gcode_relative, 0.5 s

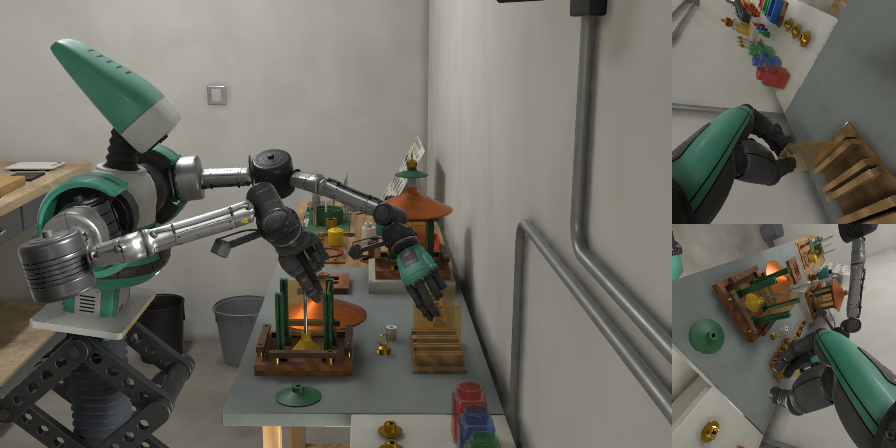R 471 -297 241, 46 6 -89, -14 99 0, 19, tips 15 30 125, 23 64 126, 6 64 125, -10 40 66, -21 40 60. L 697 -67 124, 50 0 -87, 0 100 0, 0, tips 15 -38 124, 24 -53 126, 7 -53 125, -10 -40 65, -21 -39 59. Base. Camera 573 -1692 700, -4 97 -23, 100 4 -1

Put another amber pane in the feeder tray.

T1 G91 G1 X0.0 Y0.0 Z0.0 A0.0 B0.0 C0.0 S19.2
T2 G91 G1 X-1.9 Y0.4 Z59.5
T2 M100 (thumb) 1.0 0.5 0.3
T2 M100 (index) -0.8 1.2 -0.1
T2 M100 (ring) 0.1 0.1 -3.7
T2 M100 (little) 0.8 -1.1 -2.2
